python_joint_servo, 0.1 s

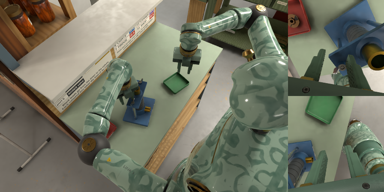R joints 102 56 -89 124 -121 115 -89, 380 -228 249, 0 0 -100, -87 -50 0, 34. L joints 93 14 -87 80 125 -113 83, 502 35 202, -1 0 -100, -36 -93 0, 39. Torso joints 390. Base. Camera 126 295 942, 38 -37 -85, -76 -65 -5
right.servo_j([1.782, 0.974, -1.554, 2.165, -2.107, 2.006, -1.558])
right.gripper.move(0.034)
left.servo_j([1.617, 0.236, -1.517, 1.396, 2.181, -1.974, 1.442])
left.gripper.move(0.039)
torso.move(0.390)
base.move(0.000, 0.000, 0.000)

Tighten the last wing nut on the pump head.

right.servo_j([1.783, 0.974, -1.553, 2.167, -2.107, 2.007, -1.556])
left.servo_j([1.637, 0.293, -1.551, 1.573, 2.181, -1.932, 1.604])
left.gripper.move(0.040)
